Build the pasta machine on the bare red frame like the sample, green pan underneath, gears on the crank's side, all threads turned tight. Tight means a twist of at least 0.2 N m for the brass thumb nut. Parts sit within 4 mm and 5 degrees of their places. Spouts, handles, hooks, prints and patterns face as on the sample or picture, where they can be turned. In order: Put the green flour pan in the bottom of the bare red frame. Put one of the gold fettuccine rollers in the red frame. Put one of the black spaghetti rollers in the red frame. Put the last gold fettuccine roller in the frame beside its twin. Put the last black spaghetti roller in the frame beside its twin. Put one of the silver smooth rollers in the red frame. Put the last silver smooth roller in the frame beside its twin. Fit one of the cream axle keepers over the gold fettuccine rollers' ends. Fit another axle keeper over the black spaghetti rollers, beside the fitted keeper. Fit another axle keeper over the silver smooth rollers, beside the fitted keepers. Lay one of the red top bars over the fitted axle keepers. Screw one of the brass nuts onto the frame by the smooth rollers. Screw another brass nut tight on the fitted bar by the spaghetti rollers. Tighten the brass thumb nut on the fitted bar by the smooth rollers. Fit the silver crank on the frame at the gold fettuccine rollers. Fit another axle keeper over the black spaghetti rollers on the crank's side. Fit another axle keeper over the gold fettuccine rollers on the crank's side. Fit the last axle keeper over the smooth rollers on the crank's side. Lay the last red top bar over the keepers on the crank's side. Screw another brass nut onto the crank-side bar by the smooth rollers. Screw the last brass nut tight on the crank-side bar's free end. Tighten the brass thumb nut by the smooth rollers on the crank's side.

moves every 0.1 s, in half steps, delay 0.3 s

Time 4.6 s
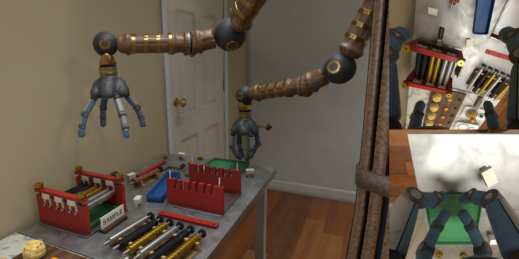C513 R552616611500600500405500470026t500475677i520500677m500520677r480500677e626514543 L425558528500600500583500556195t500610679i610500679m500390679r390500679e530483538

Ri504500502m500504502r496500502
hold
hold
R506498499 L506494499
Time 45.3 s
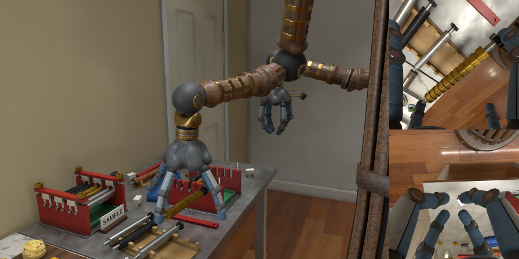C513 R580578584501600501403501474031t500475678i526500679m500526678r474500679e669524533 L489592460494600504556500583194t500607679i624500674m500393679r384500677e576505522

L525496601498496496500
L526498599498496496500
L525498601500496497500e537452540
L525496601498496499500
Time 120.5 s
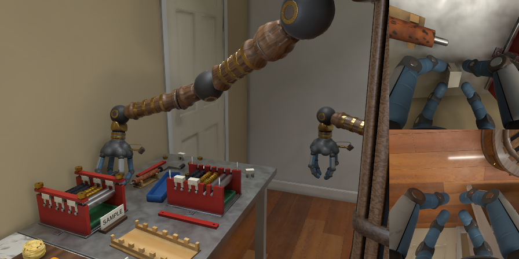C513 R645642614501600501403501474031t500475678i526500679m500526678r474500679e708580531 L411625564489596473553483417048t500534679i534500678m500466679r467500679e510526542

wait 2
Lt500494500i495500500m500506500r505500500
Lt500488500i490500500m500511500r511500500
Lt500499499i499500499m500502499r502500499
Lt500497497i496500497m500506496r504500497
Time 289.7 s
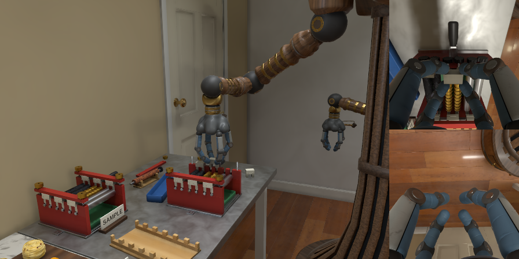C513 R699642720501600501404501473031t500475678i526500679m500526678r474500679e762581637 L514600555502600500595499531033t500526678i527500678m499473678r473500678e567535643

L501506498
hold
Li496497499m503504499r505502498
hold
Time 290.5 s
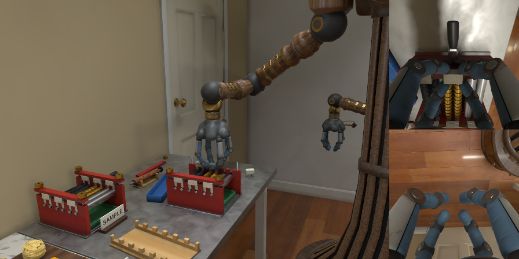C513 R699642720501600501404501473031t500475678i526500679m500526678r474500679e762581637 L514604554501600500595499531033t500526678i527500678m500473678r473500678e568536642

Lt500502500i502500500m500498500r498500500
Lt500503500i503499500m500497500r497501500
Lt500504500i505499500m500495500r496501500
Li503500500m500497500r498500500
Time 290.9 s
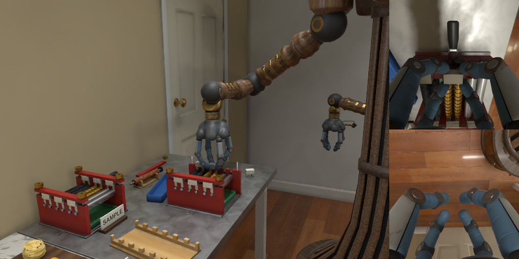C513 R699642720501600501404501473031t500475678i526500679m500526678r474500679e762581637 L514604554502600500595499531037t500528678i528501678m499472678r471500678e568536642

Lt500503500i503500500m501497500r498500500
Lm501498501
Lt500502501i502500501r498500501
hold
L501496498
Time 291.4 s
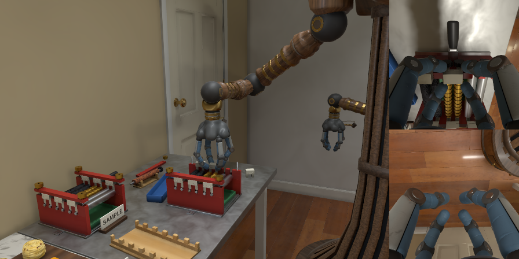C513 R699642720501600501404501473031t500475678i526500679m500526678r474500679e762581637 L514604554502600500595499531047t500533678i533500678m500467679r468500678e568536642

L501480498e495486506
L504464501
L517456514500494500500
L536458528500486500500
L554478545500480500500
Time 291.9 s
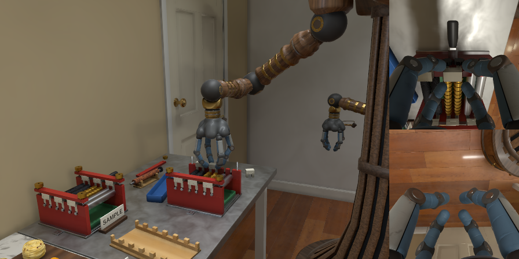C513 R698642720501600501404501473031t500475678i526500679m500526678r474500679e762580637 L514600555501600500595499531048t500534679i534500679m500466679r467500679e567534643

L569504557500476500500e574474558
L582518567500472500500e592468565
L589520575500468500500e606460566
L591520575500466500500e611452562
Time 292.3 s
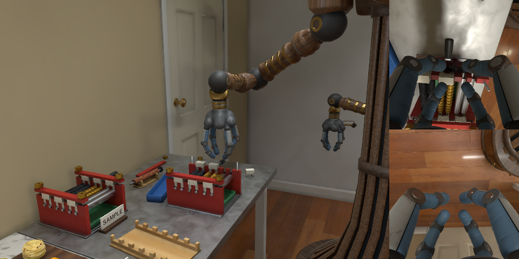C513 R699642720501600501404501473031t500475678i526500679m500526678r474500679e762580637 L525595564501600500590500544048t500534679i534500679m500466679r467500679e578529653

L590520573500468500500e610444554
L579520565501472498500
L563524552501478498500
L540544534501486498500
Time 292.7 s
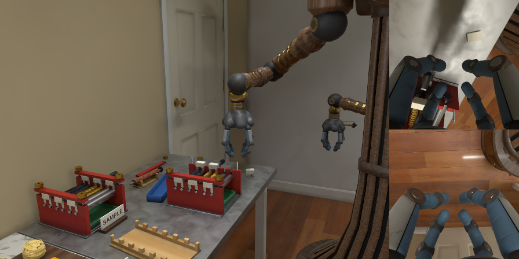C513 R699642720501600500404501473031t500475678i526500679m500526678r474500679e762581637 L545600581499600499576501565048t500534679i534500679m500466679r467500679e602519667

L522560517501492498500
L508556506
L501540498
L500520497
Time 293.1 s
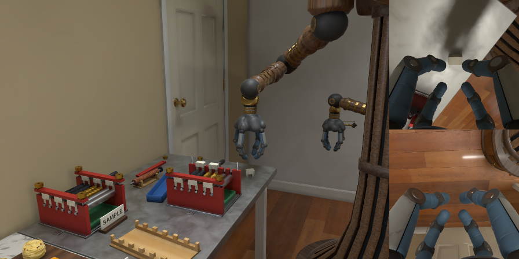C513 R699642720501600500404501473031t500475678i526500679m500526678r474500679e762581637 L555611590500600500567500574048t500534679i534500679m500466679r467500679e615515670

hold
L500500497
hold
hold
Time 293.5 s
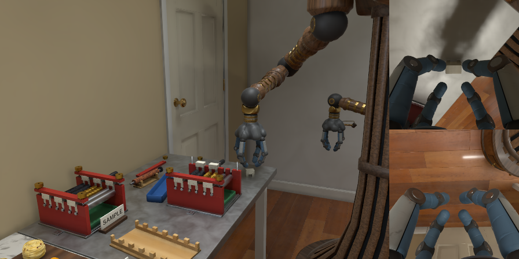C513 R699642720500600500404501473031t500475678i526500679m500526678r474500679e762581637 L555615590500600500567500574048t500534679i534500679m500466679r467500679e616517669

hold
L498500499
L497500498
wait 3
L500512497
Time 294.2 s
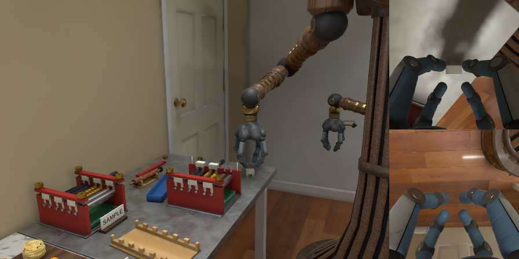C513 R699642720501600500404501473031t500475678i526500679m500526678r474500679e762581637 L555615590500600500567500574048t500534679i534500679m500466679r467500679e615518669

L501524496500498500500
L501532496
L500532497
L500528497
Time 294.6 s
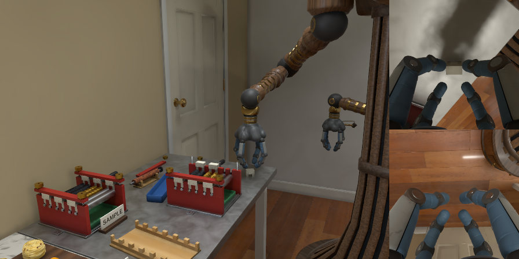C513 R699642720501600500404501473031t500475678i526500679m500526678r474500679e762581637 L555618589500600500566500575048t500534679i534500679m500466679r467500679e615519668

L500518497
L498508499
hold
hold
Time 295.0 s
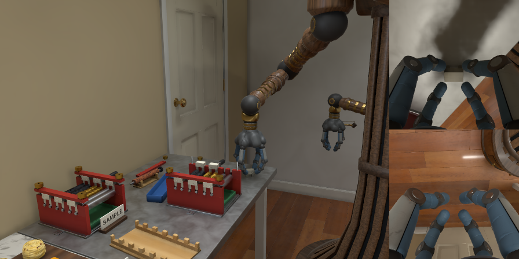C513 R699642720501600500404501473031t500475678i526500679m500526678r474500679e762581637 L555624589500600500566500575048t500534679i534500679m500466679r467500679e615522667

Lt500497500i497500500m500503500r503500500
Lt500491500i491500500m500509500r508500500
Lt500498499i498500499m500502499r502500499
Lt500495498i493500497m500507497r507500497
Lt500495500i495500500m500504500r504500500
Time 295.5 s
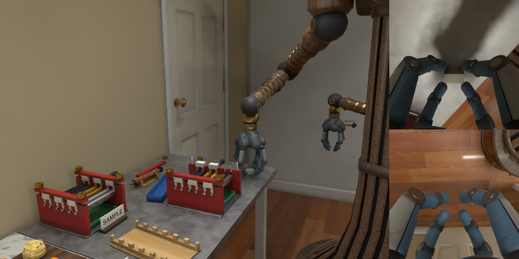C513 R699642720501600500404501473031t500475678i526500679m500526678r474500679e762581637 L555624589500600500566500575042t500530679i531500679m500469679r469500679e615522667

Lt500496501i500500501m500503501r503500501
Lt500500499i499500499m500501499r501500499
Lt500499498i496499497m500505497r504500497
Li495499497m500504497r504501497
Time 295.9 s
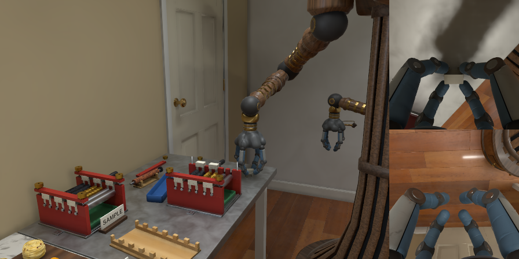C513 R699642720501600500404501473031t500475678i526500679m500526678r474500679e762581637 L555624589500600500566500575034t500526680i528500679m500472680r473500679e615522667

Lt500499499i497499499m501502499r502501499
Lt500500499i498499499m501501499r501501499
hold
hold
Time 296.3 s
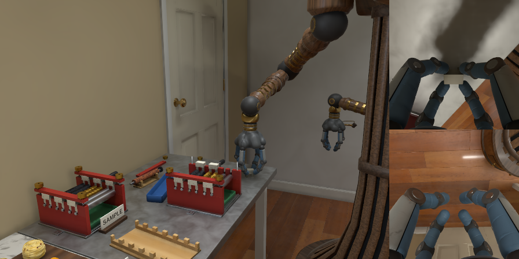C513 R699642720501600500404501473031t500475678i526500679m500526678r474500679e762581637 L555624589500600500566500575034t500527678i527501678m499473678r473500678e615522667

hold
L500498497t500499500i498498499r502501499
L501484498t500498500i497498499m501503499r503501499
L500468497
L495448491500502500500m502503499
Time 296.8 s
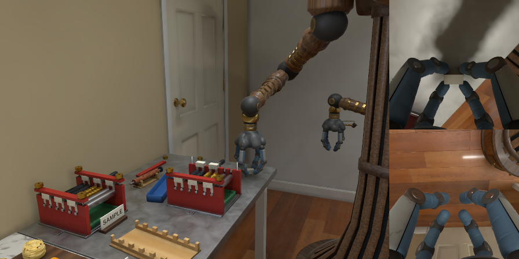C513 R699642720501600500404501473031t500475678i526500679m500526678r474500679e762581637 L555624589500600500566500575035t500528678i527501678m499473678r473500677e615522667

L487436477500506500500
L475440460500514500500i497499498e459504493
L463450443500522500500
L453456430500524500500
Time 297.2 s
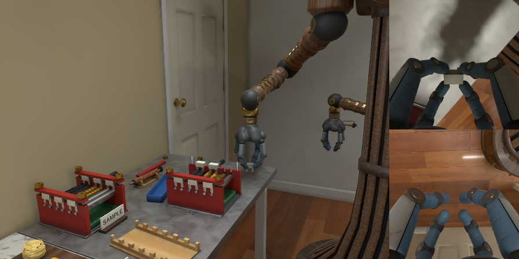C513 R699642720500600500404501473031t500475678i526500679m500526678r474500679e762581637 L553613588500600500568500573034t500527678i527500678m500473678r473500677e614519668

L448458424501526498500
L448458421501528498500
L448458421500528500500i497498499
L449458422499528502500r503502499e412534444
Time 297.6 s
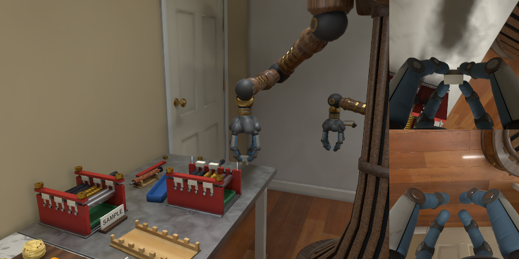C513 R699642720500600500404501473031t500475678i526500679m500526678r474500679e762581637 L544602574500600500580500560034t500527678i527500677m500473678r473500678e598527662

L450458425502528501500e395498456
L458464434502524501500e399474464
L465474444499518502500e416462474
L474494462499514502500e448476482
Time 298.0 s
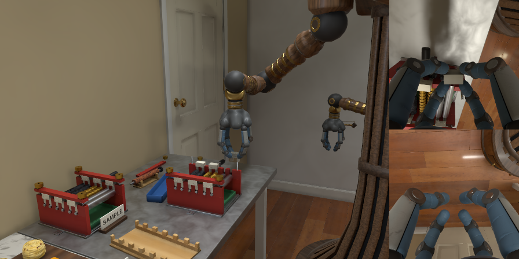C513 R699642720500600500404501473031t500475678i526500679m500526678r474500679e762581637 L533593557500600500591500541034t500527678i528500678m500473678r473500678e577534650

L484514475499510502500e480502484
L494526488
L501526496
L503514500
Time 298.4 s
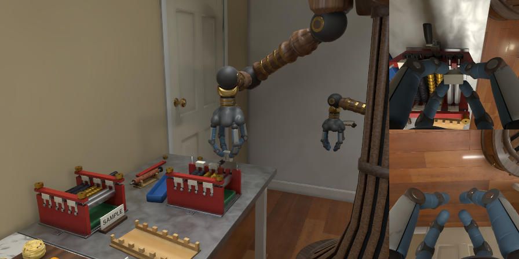C513 R699642720501600501404501473031t500475678i526500679m500526678r474500679e762581637 L526592548500600500595500530034t500527678i528500678m500473678r473500678e563530644

L501504498
L501500498
hold
hold
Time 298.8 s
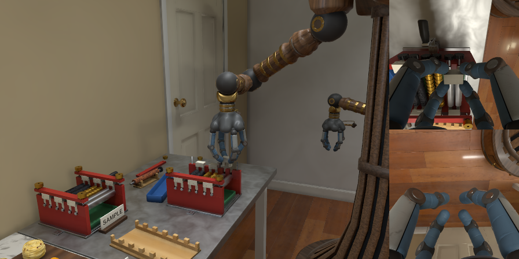C513 R699642720501600501404501473031t500475678i526500679m500526678r474500679e762581637 L526595547500600500595500530034t500527678i528500678m500473678r473500678e565531643

hold
L503498500
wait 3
L501512498499500494500
L501526498500500490500
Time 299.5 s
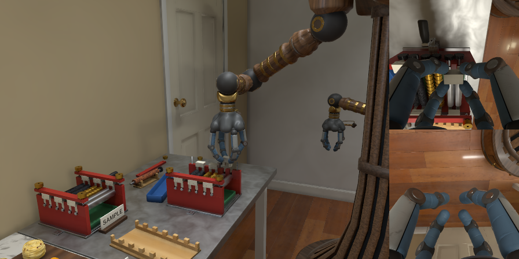C513 R699642720501600501404501473031t500475678i526500679m500526678r474500679e762581637 L527595548499600500595501530034t500527678i528500678m500473678r473500678e565531644

L501532498
L500530500
L502522501
L503514500t500498499m503503499
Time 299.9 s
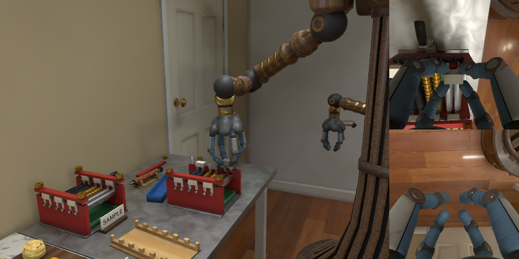C513 R699642720501600501404501473031t500475678i526500679m500526678r474500679e762581637 L527600548504600500595496530034t500527678i528500678m500473678r473500678e565533642

L501508498
L501502498t500499499i498499499m503502499r502501499
Lm502501499r501501499
hold
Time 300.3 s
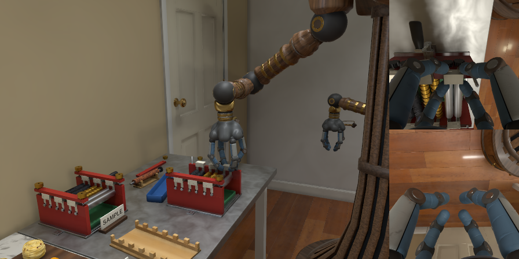C513 R699642720501600501404501473031t500475678i526500679m500526678r474500679e762581637 L527604548504600500595496530034t500527678i528500678m500473678r473500678e566535642

Li499499500r501501500
Lt500499500m501501500r501500500
Lt500501500i501500500m500500501r499500500
Lt500502500i501500500m500499500
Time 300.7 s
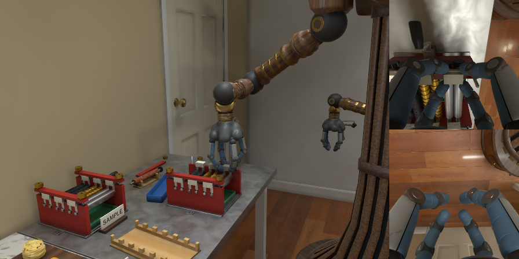C513 R699642720501600501404501473031t500475678i526500679m500526678r474500679e762581637 L527604548504600500595496530035t500527678i528500678m500473677r473500677e566535642

Lt500503500i502500500m500498500r498501500
Lt500503500i503500500m500497500r497500500
hold
Lt500502500m500497500r498500500
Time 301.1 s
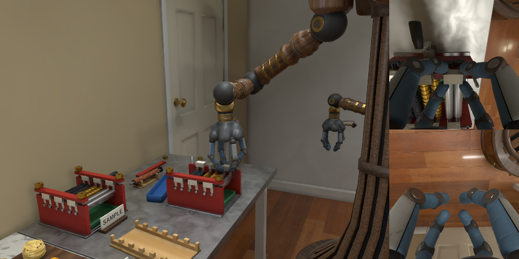C513 R699642720501600501404501473031t500475678i526500679m500526678r474500679e762581637 L527604548504600500595496530038t500529678i529500678m500472678r472500678e566535642

Lt500502501i502500501r498500501
Lt500502501m500498501r498500501
L501498498m500498501r498500501
L501490498
L501478498
L501466498i501500500r499500500e491482505
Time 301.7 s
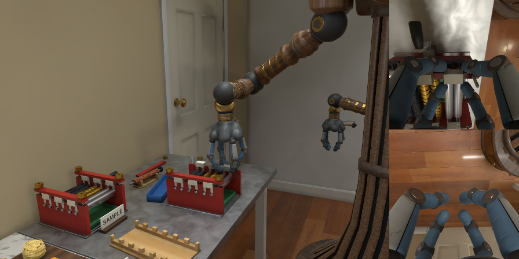C513 R699642720501600501404501473031t500475678i526500679m500526678r474500679e762581637 L527604548504600500595496530046t500533679i533500679m500467679r468500678e566535642

L501458498
L501464498
L501476498
hold
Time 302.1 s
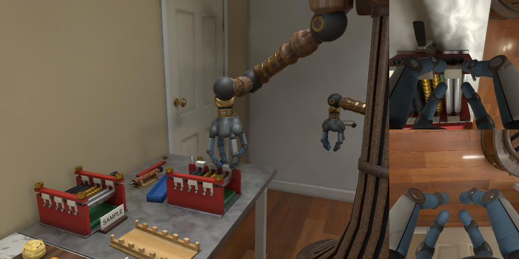C513 R699642720501600501404501473031t500475678i526500679m500526678r474500679e762580637 L527597548504600500595497530047t500533679i533500679m500467679r467500679e564532643

hold
hold
Lt500504501i506500502m500496501r494500502
L501498498t500523506i530500507m500478505r475500506
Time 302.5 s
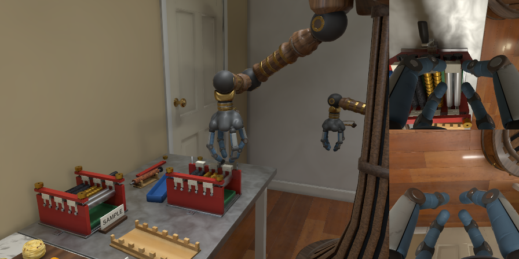C513 R699642720501600501404501473031t500475678i526500679m500526678r474500679e762580637 L527594548504600500595496530047t500533679i534500679m500467679r466500679e564531643

Lt500547507i562500504m500451506r425500501
Lt500560501i586500488m500436500r403500482
Lt500548495i573500480m500445494r420500474
Lt500530493i544500481m500468493r457500477
Lt500516495i518500489r482500487
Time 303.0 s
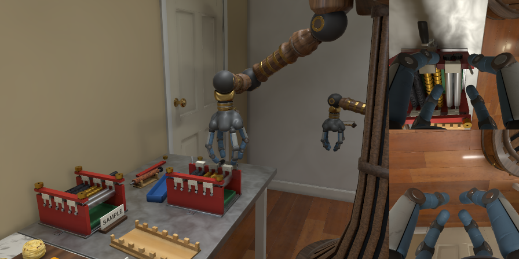C513 R699642720501600501404501473031t500475678i526500679m500526678r474500679e762580637 L527594548504600500595496530115t500568686i577500686m500434686r418500686e564531643

Li512500491r493500494
Li511500491
Lt500499500
L500490500t500489501m500505500
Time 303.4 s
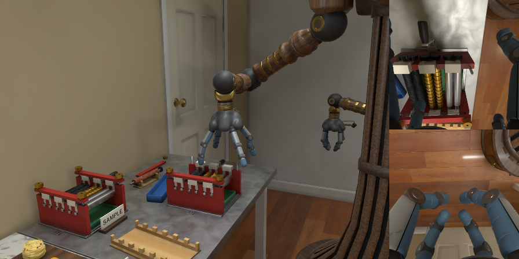C513 R699642720501600501404501473031t500475678i526500679m500526678r474500679e762580637 L527594548504600500595496530195t500611679i638500665m500391679r355500659e564531643

L498472503t500486501m500511500
L486468514500504500500t500488500m500512500
L466480530500510500500t500492499m500511499
L451498543500514500500t500495500m500511500e512486520
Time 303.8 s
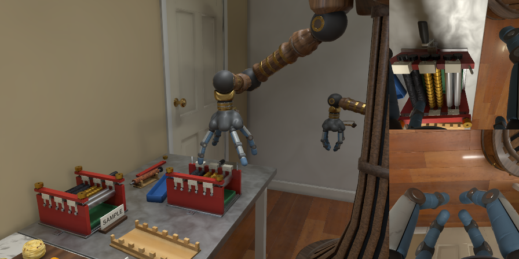C513 R699642720501600501404501473031t500475678i526500679m500526678r474500679e762580637 L526592548504600500595496530191t500605679i643500660m500394679r354500658e563530643

L445512551500516500500t500496500m500511500e515488520
L441518553502516501500t500494500m500512500e516494515
L439520554500516503500t500493500m500512500e516496512
L439520554500518503500t500492500m500512500
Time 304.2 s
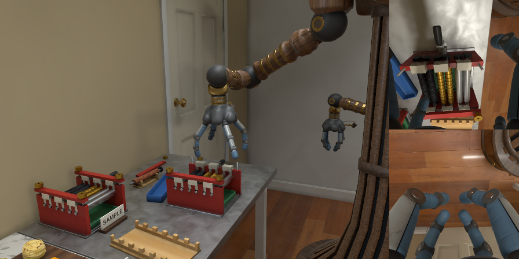C513 R699642720501600501404501473031t500475678i526500679m500526678r474500679e762581637 L518590556504600499597496522164t500593679i643500660m500409679r354500658e565527647

L441520555502518501500t500492500m500512500
L439520554502516501500t500492500m500512500
L439522554502516504500t500492500m500512500e500496503
L442522554502516504500t500492500m500512500e499494502
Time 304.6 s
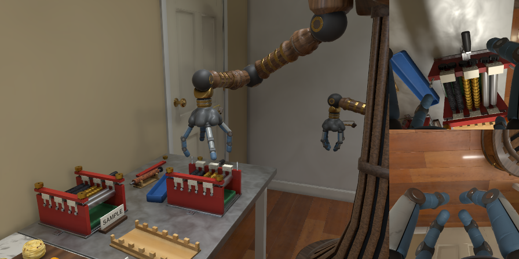C513 R699642720501600501404501473031t500475678i526500679m500526678r474500679e762581637 L504594568504600499600496509141t500585679i643500660m500424679r354500658e567527648

L441520555500516503500t500492500m500512500e496496499
L439518554500518503500t500491500m500512500
L439518554502518504500t500489500m500512500
L441520553503516502500t500488500m500512498
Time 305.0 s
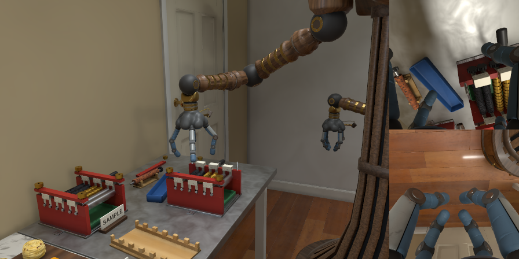C513 R699642720501600501404501473031t500475678i526500679m500526678r474500679e762580637 L491599580503600499600497497116t500574679i643500660m500438679r354500658e567526648

L441520553502516501500t500488500m500512493e479494488
L441520553500516503500t500488500m500511489e479494488
L439520554502516504500t500487500m500511487e478496485
L439520554502518504500t500487495m500512491e474496482
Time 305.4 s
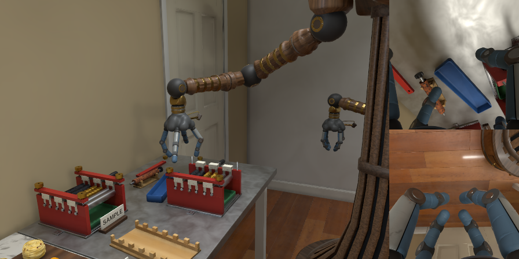C513 R699642720501600501404501473031t500475678i526500679m500526678r474500679e762581637 L475605594503600499598497482084t500559679i643500660m500455676r354500658e563526646

L441520553503518502500t500487490m500510495e469494478
L441518553502516504500t500489487m500503498e466494476
L441518553500516503500t500489489m500504499e464494472
L441518553502516504500t500490494e459492468
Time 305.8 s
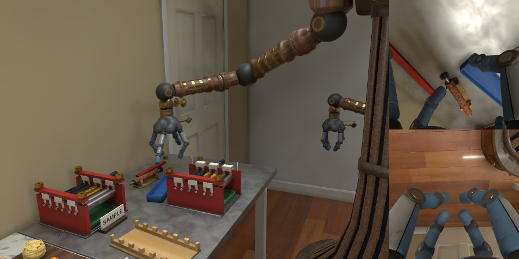C513 R699642720501600501404501473031t500475678i526500679m500526678r474500679e762580637 L463609605502600499596498471056t500544676i643500660m500468664r354500658e557525642

L442518551503516502500t500493497e456490463
L450522544503514502500t500501502m500503498r501500501e458494459
L462532532502510504500t500501500i500499500m500511494r505500505e465500460
L479536517502506504500t500502499i503500497m500499500r499500500
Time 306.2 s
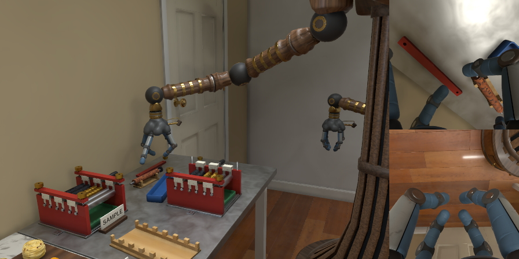C513 R699642720501600501404501473031t500475678i526500679m500526678r474500679e762581637 L450614617501600499591498459037t500530664i643500660m500473663r354500658e548523634

L493534505t500498498i503500497m500497502
L501526498502500501500t500497499i504500496r498500498
Li505500496
Lt500498500
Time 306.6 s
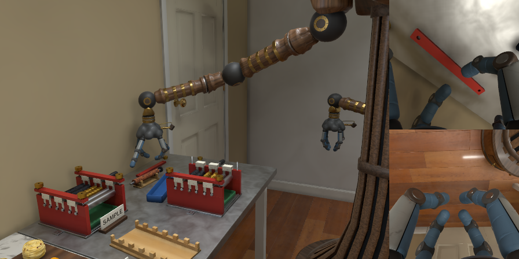C513 R698642720501600501404501473031t500475678i526500679m500526678r474500679e762580637 L442621624501600500588499453033t500530663i642500661m500477660r355500659e542523627

Li503500497r497500497
hold
hold
hold
